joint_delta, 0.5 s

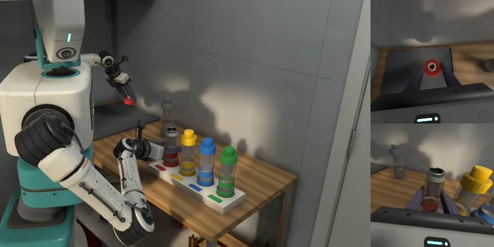R joints 37 4 -83 108 -21 -62 -119, 425 209 946, 73 61 -31, 64 -77 0, 50. L joints 95 119 -95 100 -105 60 23, 299 724 974, 41 34 -85, 63 -78 -1, 56. Torso joints 384. Camera 187 -981 1547, 21 90 -38, 98 -22 4

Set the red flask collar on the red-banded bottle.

R499499503502503498496488 L518520550670563561432488 T498
